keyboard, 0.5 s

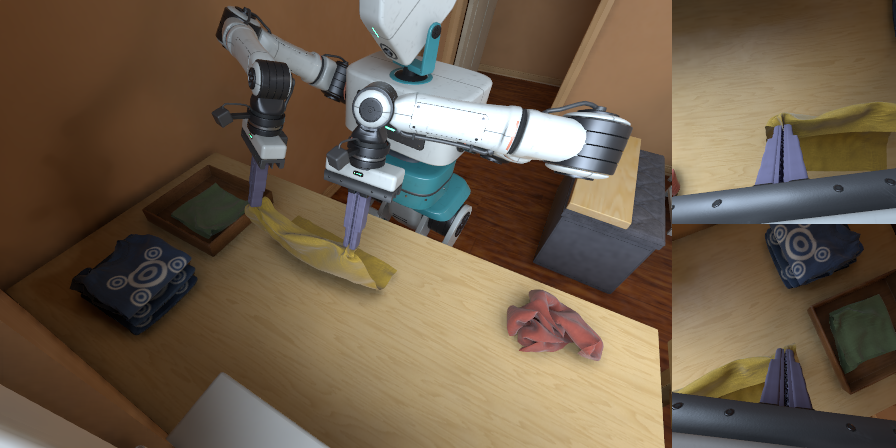R -177 497 570, -25 96 -12, -45 -1 89, 2. L 31 497 448, -12 97 -20, -87 0 50, 2. Base. Camera 690, 0 71 70, 100 0 0

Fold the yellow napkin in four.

R> a29 f30 s51 k1 j1 x1 L> a30 f31 s50 k1 x2
